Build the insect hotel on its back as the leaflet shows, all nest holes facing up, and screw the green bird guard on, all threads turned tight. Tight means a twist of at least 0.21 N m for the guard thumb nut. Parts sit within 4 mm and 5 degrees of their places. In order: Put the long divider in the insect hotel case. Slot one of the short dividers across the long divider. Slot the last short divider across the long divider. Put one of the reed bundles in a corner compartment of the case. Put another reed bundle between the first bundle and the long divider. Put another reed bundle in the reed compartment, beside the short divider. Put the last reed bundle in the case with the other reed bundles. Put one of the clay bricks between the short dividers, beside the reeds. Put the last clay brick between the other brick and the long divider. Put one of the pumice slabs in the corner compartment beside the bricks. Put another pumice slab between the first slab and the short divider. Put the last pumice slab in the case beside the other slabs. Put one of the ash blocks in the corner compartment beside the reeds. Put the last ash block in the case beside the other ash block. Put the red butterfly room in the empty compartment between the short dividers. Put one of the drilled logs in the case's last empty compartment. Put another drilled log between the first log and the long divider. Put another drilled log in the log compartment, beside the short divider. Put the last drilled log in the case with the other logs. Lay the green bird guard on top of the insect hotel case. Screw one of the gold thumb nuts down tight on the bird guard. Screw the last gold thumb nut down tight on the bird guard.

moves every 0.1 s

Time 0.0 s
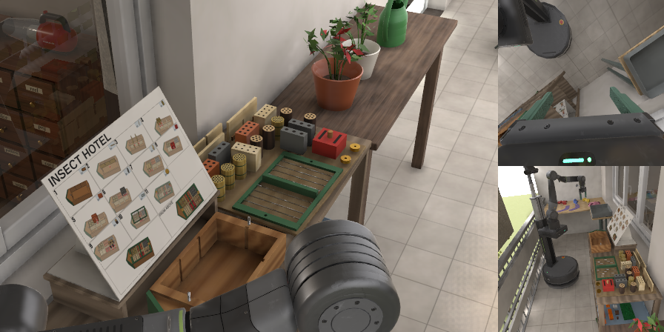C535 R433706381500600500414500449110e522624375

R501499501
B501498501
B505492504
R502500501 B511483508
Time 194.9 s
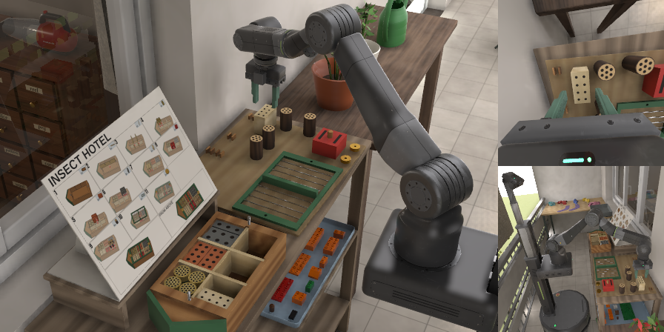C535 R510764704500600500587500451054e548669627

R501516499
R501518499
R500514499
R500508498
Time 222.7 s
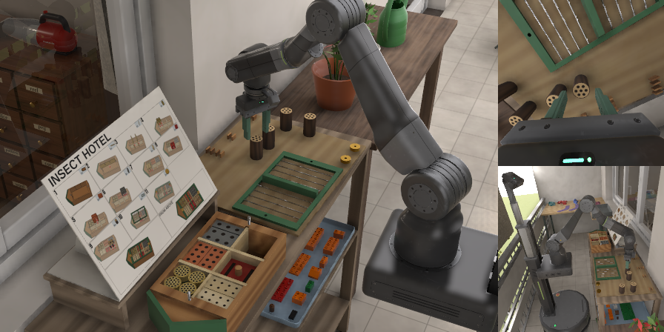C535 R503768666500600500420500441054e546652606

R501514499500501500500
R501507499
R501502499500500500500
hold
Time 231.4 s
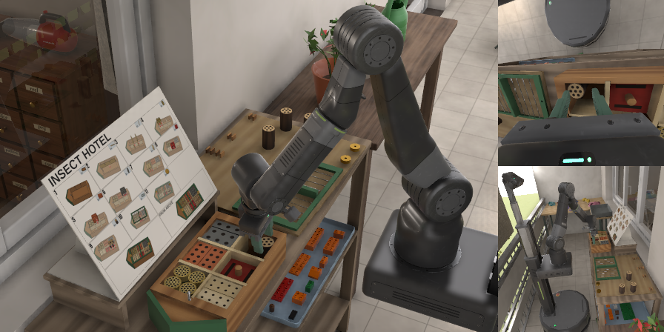C535 R507768553510597522456524413042e553635540

R501487501
R501475504500500500512
R502475520499500501500
R502484538498501501500
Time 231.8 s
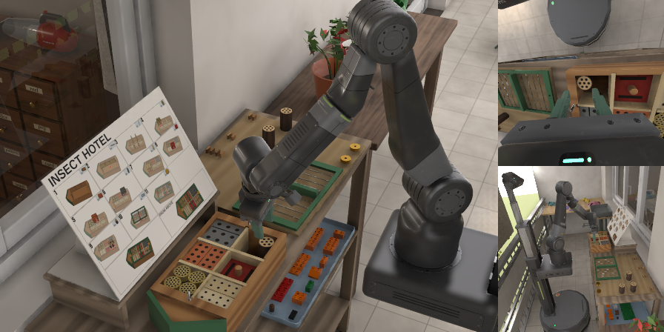C535 R507760558509597521456523413051e559631544

R502492549497501501500
R502498552
R503500552498500501500
R503500551498500502500
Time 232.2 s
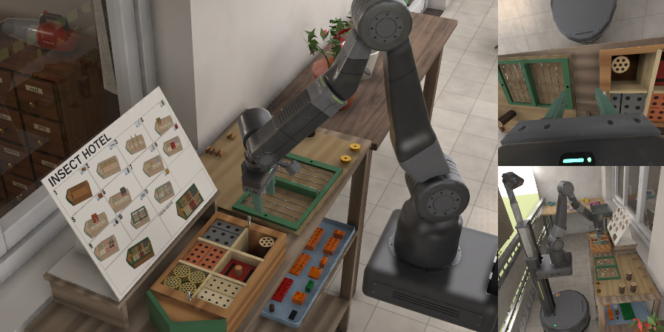C535 R508759581508598516455518412054e560630554

R503499552498501502500
R502500552498501501500
R502500552498500501500
R503500552499500501500
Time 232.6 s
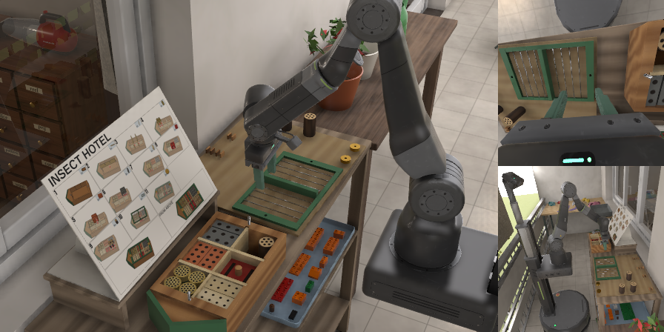C535 R509758604506599512454514412054e559631565

R502500552499501501500
R502500552498501501500
R502500552498500502500
R503500552498500502500
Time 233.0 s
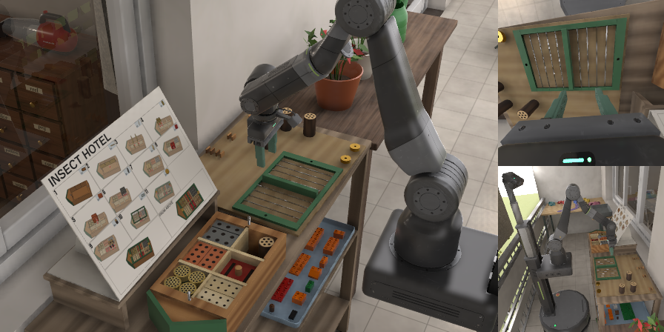C535 R510759627504600509453509412054e557634577

R503500551498501501500
R502499551498501501500
R503499551498500501500
R503500551499500501500
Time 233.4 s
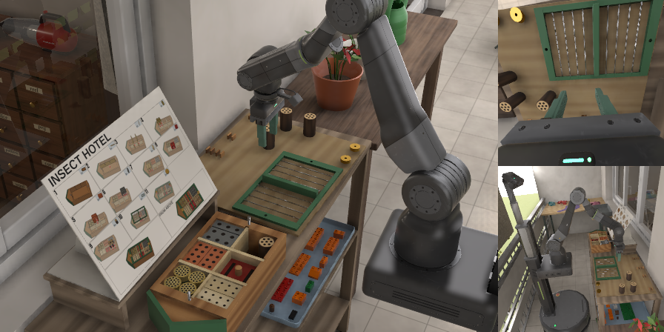C535 R511759650503600505453505412054e555639591

R503500550499501501500
R502499550498501502500
R502500550498500502500
R503503547498500501500
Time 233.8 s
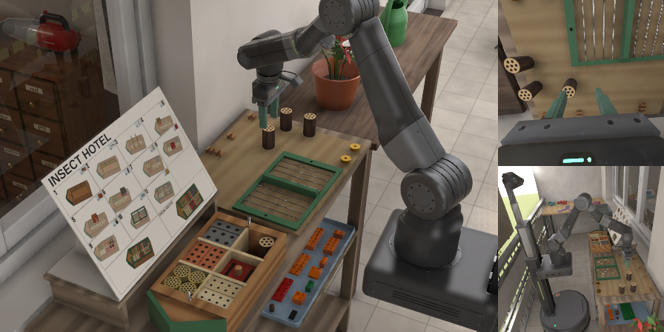C535 R512759672500600501452501412054e553647605

R502511534
R501517518
R500512506
R501503501500501501500
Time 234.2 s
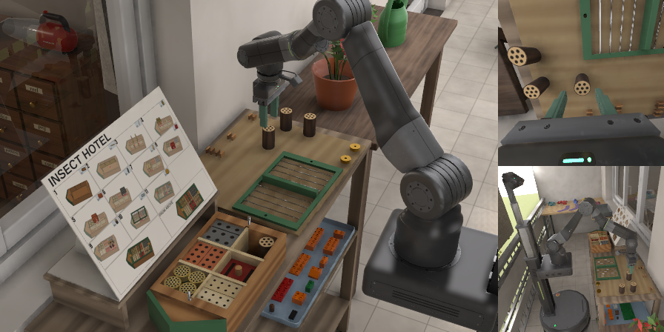C535 R512765680500600500452500412054e550654613

hold
R501499498500500500500
hold
hold
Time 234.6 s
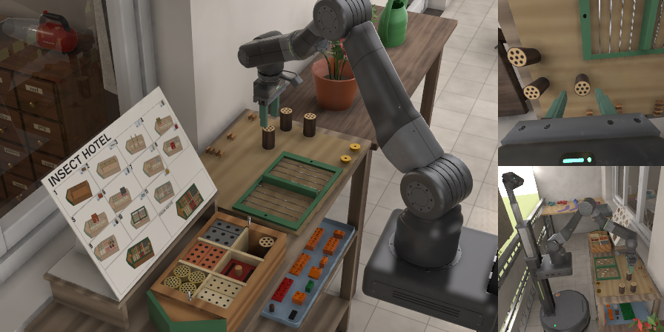C535 R513765680500600500451500413054e551654613

R500499499
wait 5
R500499497
hold
hold
